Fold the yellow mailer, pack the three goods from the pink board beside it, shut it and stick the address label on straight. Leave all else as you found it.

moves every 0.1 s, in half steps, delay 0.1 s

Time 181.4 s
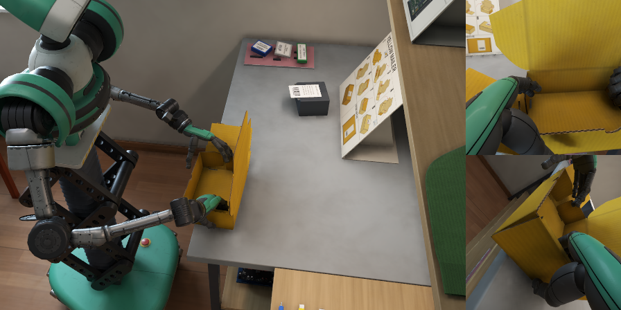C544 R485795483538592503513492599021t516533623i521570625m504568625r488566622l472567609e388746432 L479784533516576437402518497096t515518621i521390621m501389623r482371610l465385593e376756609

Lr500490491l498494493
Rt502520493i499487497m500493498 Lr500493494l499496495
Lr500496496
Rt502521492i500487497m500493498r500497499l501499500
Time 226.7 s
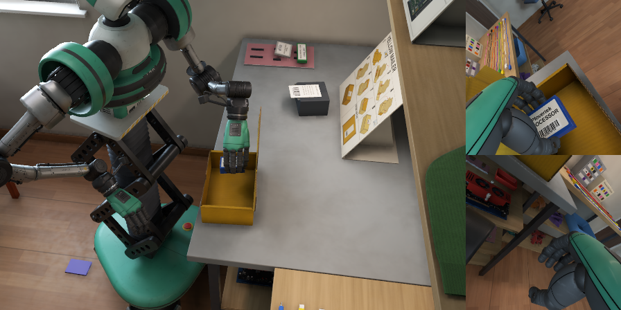C544 R424814495513598484583481448040t515519624i521575625m504575626r487575622l473577609e345722469 L497764514500600501509499600052t515488624i521420625m504421625r487422621l473424609e476756606

hold
L501540498497500500500
L501580498
L500608500
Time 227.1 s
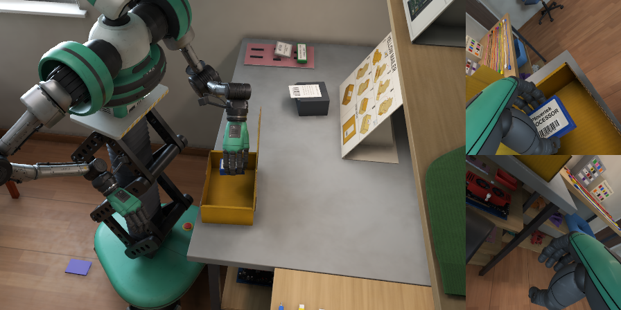C544 R424814496513598484583481448040t515519624i521575625m504575626r487575622l473577609e345722469 L497768514500600500509500600052t515488624i521420625m504421625r487422621l473424609e475756607

L499604502
L499592502
L500574503
L500550500
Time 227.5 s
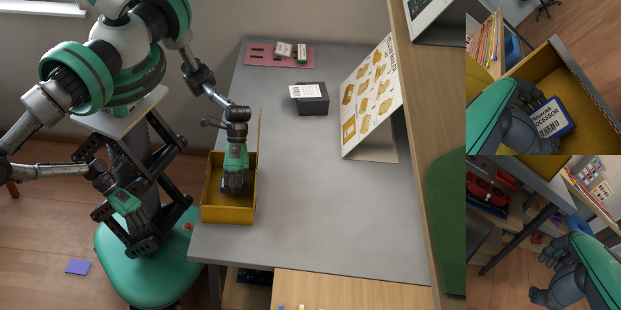C544 R424814496513598484583480448040t515519624i521575625m504574626r487574622l473577609e345722469 L497788514499600500509500600052t515488624i521420625m504421625r487422621l473424609e470759613

L499532502
L499516502
hold
hold
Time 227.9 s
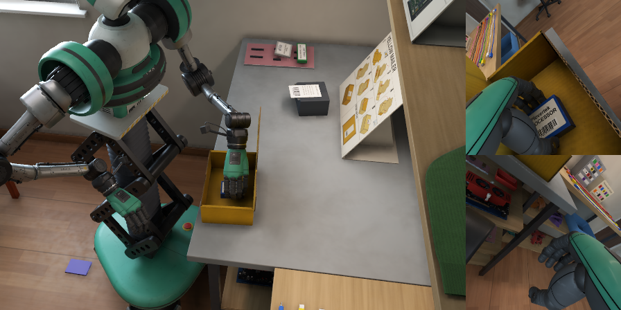C544 R424814496513598484583480448040t515519624i521575625m504575626r487575622l473577609e345722469 L497793514500600499509501600052t515487624i521420625m504420625r487421621l473424609e469759614

hold
L500500500t502483498m501507498
hold
hold
hold
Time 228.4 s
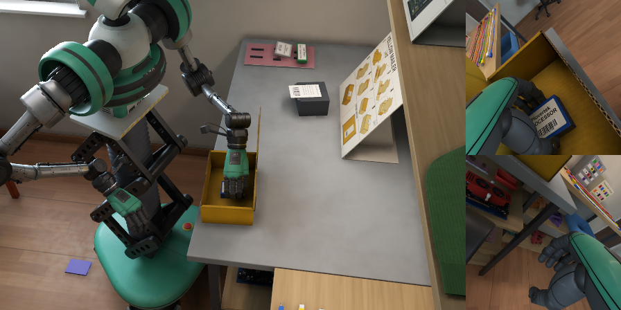C544 R424814496513598484583480448040t515519624i521575625m504575626r487574622l473577609e345722469 L497793514500600500509500600052t515487624i521420625m505420625r487421621l473424609e469759614

L500500500
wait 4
Lt500491500i500505500m500503500r500501500
L499504502t499500500i500501500m500501500r500500501
L499506502t500501500i500499500m500499500r500499500l500499500
Lt500501500i500498500m500498500r500498500l500498500
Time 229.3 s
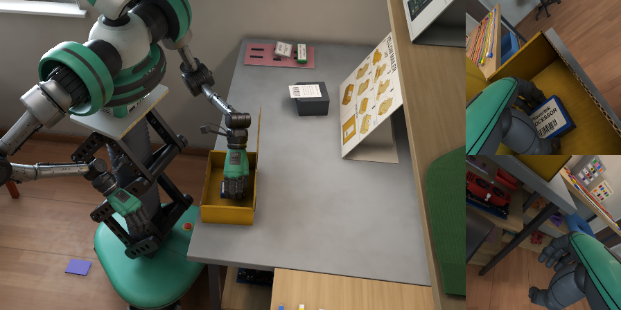C544 R424814496513598484583480448040t515519624i521575625m504575626r487575622l473577609e345722469 L497793514500600500509501600055t515489624i521419625m505420625r487420622l473424609e469759614

L500502503t501501500i500498500m500498500r500498499l500497500
Lt500502500i500497500m500497500r500497500l500496500
Lt500507500i500492500m500492500r500491500l500488500
Lt500509500i500491500m500490500r500489500l500488499
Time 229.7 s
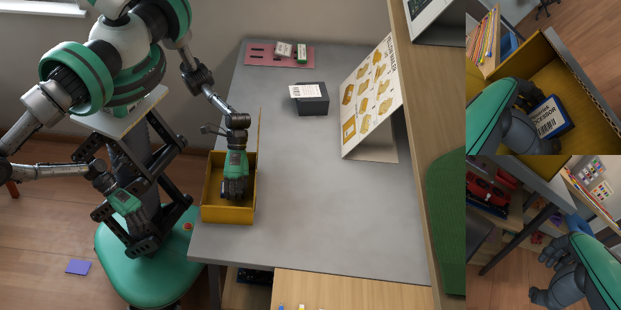C544 R424814496513598484583480448040t515519624i521575625m504575626r487575622l473577609e345722469 L497794514500600500509501600060t515491624i521416625m505417625r487417622l473420609e469759614

Lt500507500
Ll500496499
Ll500498500
Ll500499500
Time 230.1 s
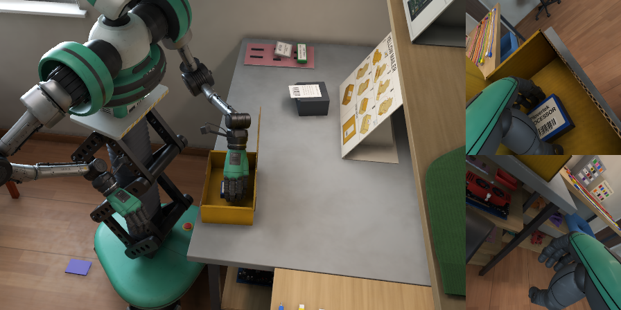C544 R424814496513598484583480448040t515519624i521575625m504575626r487575622l473577609e345722469 L497794514500600499509501600076t515499624i521408625m505408625r487408621l473407608e469759614

Ll500499499
L500498500
L500486500
L500464500l499497499
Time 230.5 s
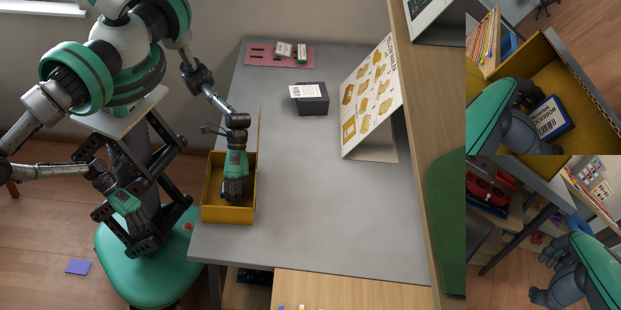C544 R424814496513598484583481448040t515519624i521575625m504575626r487575622l473577609e345722469 L497793514500600500509501600077t515499624i521408625m505408625r487407621l473409609e469759614

L499440502
L496426505
L494412511
L492400519
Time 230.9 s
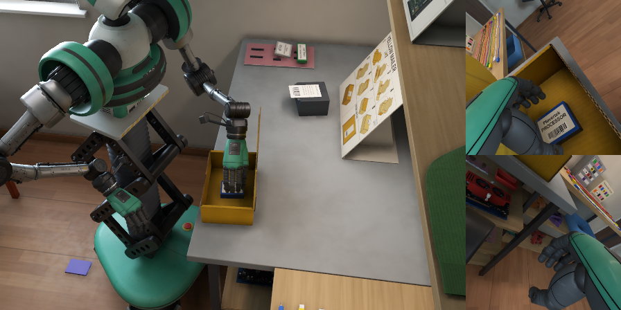C544 R424814496513598484583480448040t515519624i521575625m504575626r487574622l473577609e345722469 L497781515500600499509501600077t515499624i521408625m505407625r487407621l472406607e471758613

L497416552499498504500
L508460599495496509500e481498572
L519498636493494515500e457496611
L523510650493492515500e445486623
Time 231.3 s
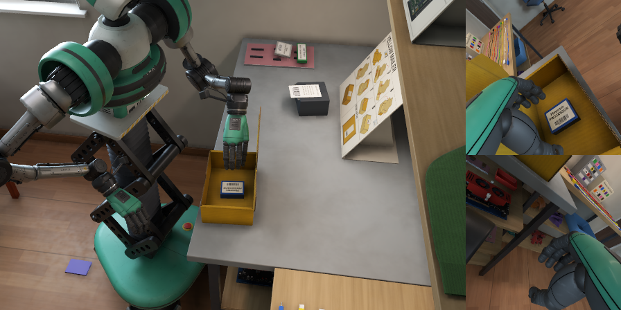C544 R424814495513598484583481448040t515519624i521575625m504575626r487574622l473577609e345722469 L497768529496600497507503600077t515499624i521408625m505407625r487407621l472406607e472757619

L528508651494488513500e446476615
L530508647497486513500e443470603
L533508644500486513500e445468584
L534506643503486512500e448468568
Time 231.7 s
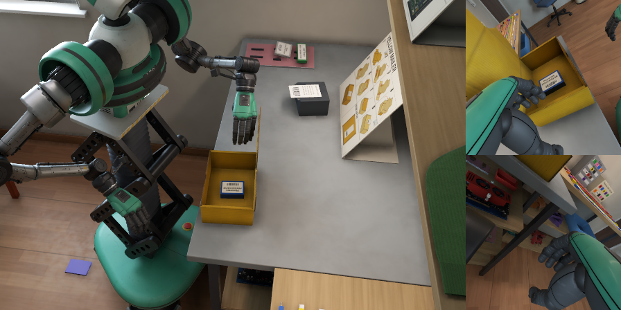C544 R424814496513598484583480448040t515519624i521575625m504575626r487574622l473577609e345722469 L503770558487599492498508600077t515499624i521408625m505407625r487407621l472406607e461753642

L537504645506484512500e456470555
L543504645508480512500
L547504643510478510500
L551502641511476512500
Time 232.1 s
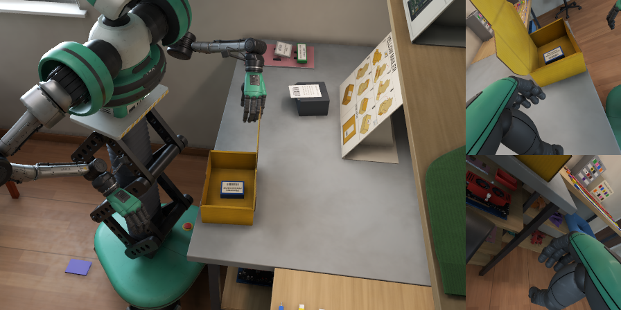C544 R424814496513598484583480448040t515519624i521575625m504575626r487575622l473577609e345722469 L511770586480598493485504599077t515499624i521408625m505407625r487407621l472406607e452747654

L554502641512474510500
L555502639513470506500
L558500639514468501500
L560498636517468501500
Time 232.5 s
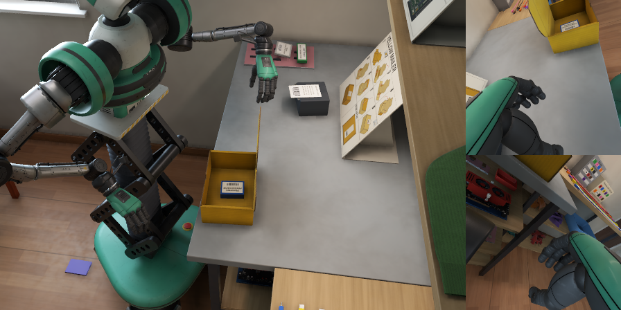C544 R424814496513598484583481448040t515519624i521575625m504575626r487575622l473577609e345722469 L521771614476597496467496594077t515499624i521408625m505407625r487407621l472406607e450743660

L564498634518466499500
L567500634522462498500
L570500633524460496500
L571498632524458496500
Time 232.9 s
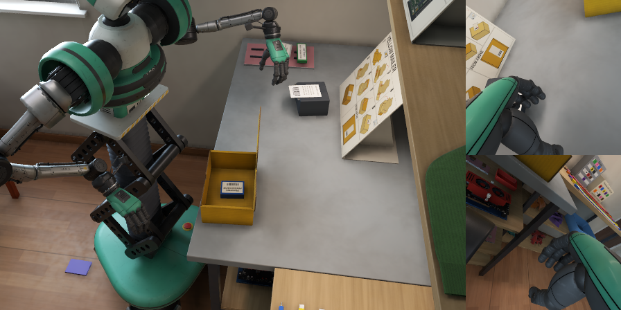C544 R424814496513598484583480448040t515519624i521575625m504575626r487575622l473577609e345722469 L534770640477597502445485582077t515499624i521408625m505407625r487407621l472406607e453738664

L573498630525458494500
L574500629527456488500
L574502629527454483500
L571504629525452479500
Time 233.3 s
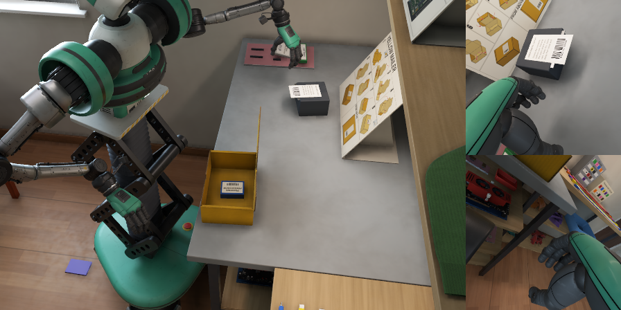C544 R424814496513598484583480448040t515519624i521575625m504575626r487575622l473577609e345722469 L549770665480597512423477559077t515499624i521408625m505407625r487407621l472406607e461732667

L570504630522452476500
L567506631520450472500
L566510632518450468500
L563514633518450465500
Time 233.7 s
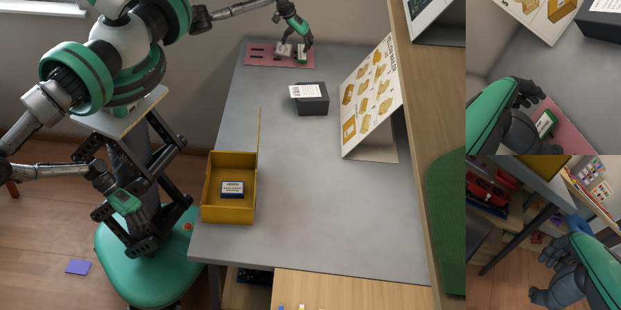C544 R424814496513598484583480448040t515519624i521575625m504575626r487575622l473577609e345722469 L564771691490598519405485527077t515499624i521408625m505407625r487407621l472406607e467729667

L549514606515460471500
L523508557511478483500
L506502518
hold
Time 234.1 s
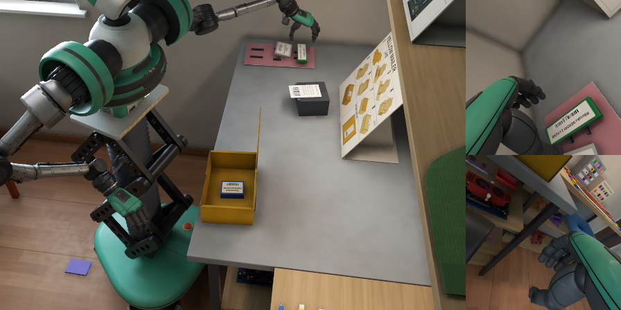C544 R424814496513598484583481448040t515519624i521575625m504575626r487574622l473577609e345722469 L573773708500597525400499504077t515499624i521408625m505407625r487407621l472406607e472728666

L499500502
hold
hold
L502502501
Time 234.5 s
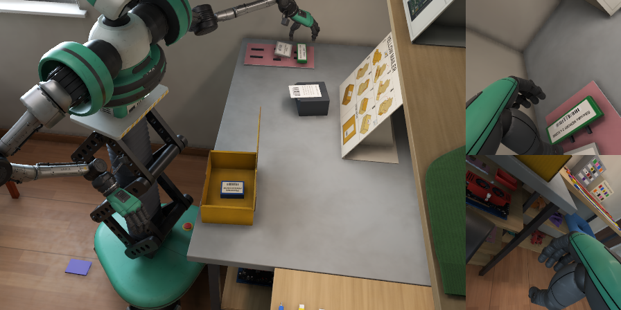C544 R424814496513598484583480448040t515519624i521575625m504575626r487575622l473577609e345722469 L573773708501597526400500504077t515499624i521408625m505407625r487407621l472406607e472729666

hold
hold
hold
L499536507500502500500t500495500i500505500m499505500r500505500l500504502
L500572513500506500500
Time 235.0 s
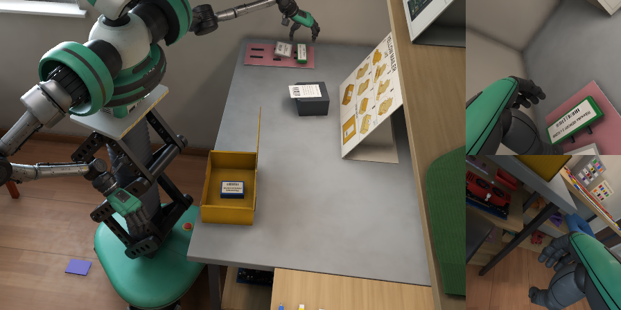C544 R424814496513598484583480448040t515519624i521575625m504575626r487574622l473577609e345722469 L573774708501597526400500504077t515499624i521408625m505407625r487407621l472406607e472729666

L500584513t500498500i500501500m499500500
L502564510t500491500i500504500m500502500
L499548507t500498500i500501500
L498536506
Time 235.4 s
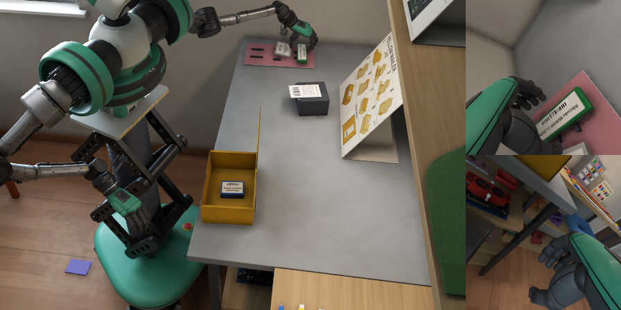C544 R424814496513598484583480448040t515519624i521575625m504575626r487575622l473577609e345722469 L573788710501597526400499507068t515494624i521412625m504410625r487412621l472410609e476730663

L497520503
L500508500
hold
Lt500501500
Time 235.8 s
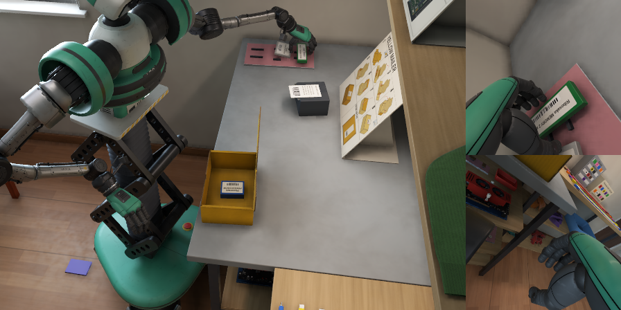C544 R424814496513598484583480448040t515519624i521575625m504575626r487575622l473577609e345722469 L573792711502597526400500507065t515493624i521413625m504413625r487412621l472410609e477730662

hold
hold
hold
L498498499
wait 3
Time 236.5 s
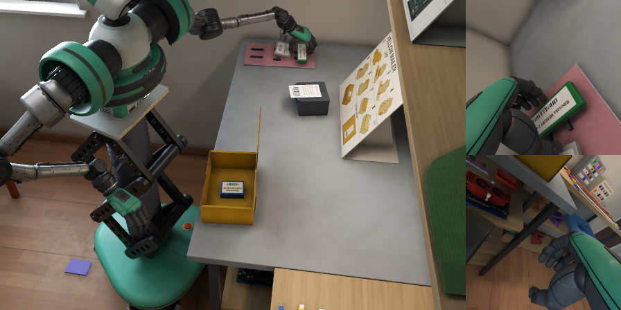C544 R424814496513598484583480448040t515519624i521575625m504575626r487575622l473577609e345722469 L573792711501597526400500507066t515493624i521413625m504413625r487412621l472410609e477731662

Lt500494500i500506500m500506500r500506500l500506500
Lt500488500i500512500m500511500r500511500l500512500
Lt500488500i500512500m500512500r500512500l500512500
Lt500489500i500512500m500512500r500512500l500511500
Lt500490500i500512500m500512500r500512500l500511500
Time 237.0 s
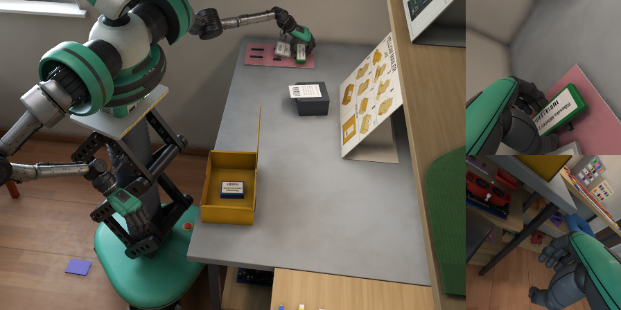C544 R424814496513598484583480448040t515519624i521575625m504575626r487575622l473577609e345722469 L573792711501597526400500507043t515482624i521425625m504424626r487424622l473423609e477731662

Lt500498500i500502500m500502500r500505500l500505500
Lt500495499i499501499m500500499r500503500l500502500
Lt501487497i499503498m500501498
Lt501483496i499508498m500504498
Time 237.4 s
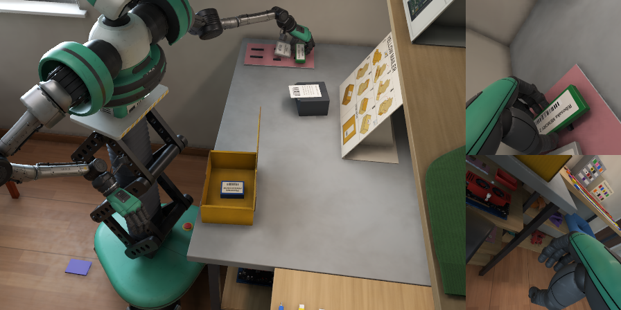C544 R424814496513598484583480448040t515519624i521575625m504575626r487575622l473577609e345722469 L573792711501597526400500507039t515481625i521427625m504427626r487432622l473430609e477731662

Lt501485497
L500482500t500485497i500512498m501508498r500502500l500503500
L500454500
L502424494
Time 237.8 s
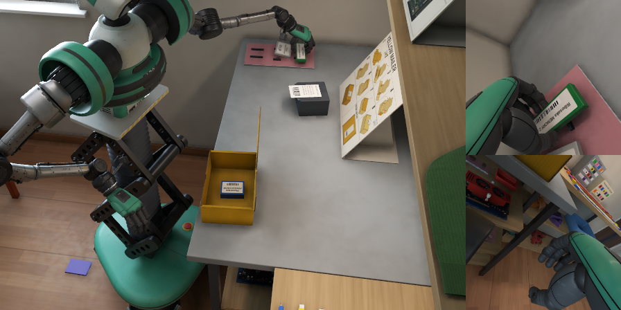C544 R424814496513598484583481448040t515519624i521575625m504575626r487575622l473577609e345722469 L573790711502597526400500507036t515479624i521428625m504427625r487433622l473431609e477731662

L501402483i500510498
L498382455499508504500
L497366418502524514500
L496372389501534524500
